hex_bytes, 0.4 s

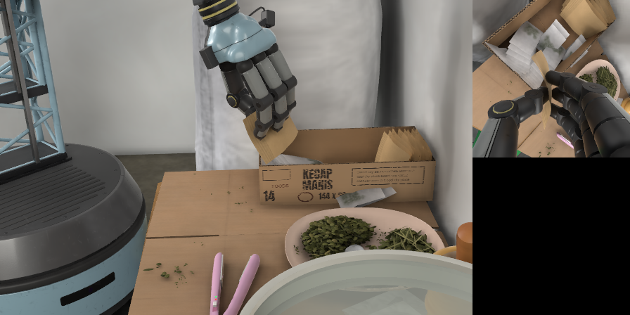R 35 369 979, 37 93 -6, 64 -31 -70, 0, tips 0 -13 176, 30 -1 177, 0 10 180, -30 1 177. Camera 519, -2 41 91, 100 5 0

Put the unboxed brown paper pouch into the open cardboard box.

BD68E78AF9316C9B35FFF800800800800800800800800800800800800
